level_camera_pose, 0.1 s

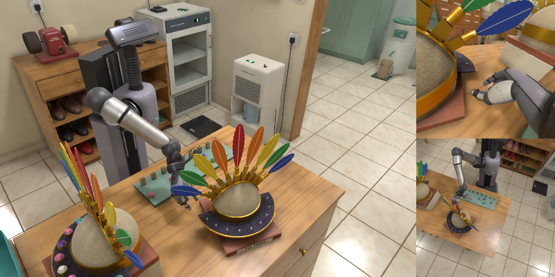R -64 783 710, 54 83 -17, -31 1 -95, 11, tips 26 29 104, 12 68 106, 5 36 71, -8 33 59. Base. Camera 839, -1 58 81, 100 1 0
R484696428554583483469501405011t500500500i500500500m500500500r500500500 B500500500

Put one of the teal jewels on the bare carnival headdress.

R484696428554583483469501405028t530545468i507549479m498578526r495559538
